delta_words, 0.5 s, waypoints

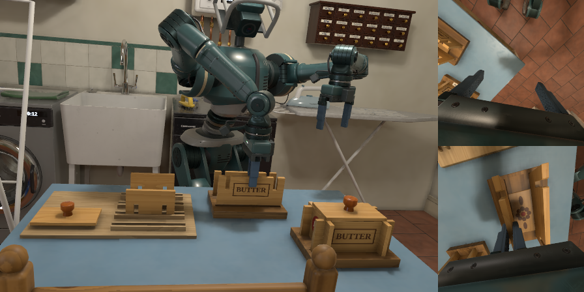R 115 330 883, 0 100 1, -14 -1 99, 9. L 372 195 1082, 0 100 0, 82 0 57, 110. Base. Camera 424, 2 26 96, 100 -8 0

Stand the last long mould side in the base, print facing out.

R down 12 close 9 B500500500
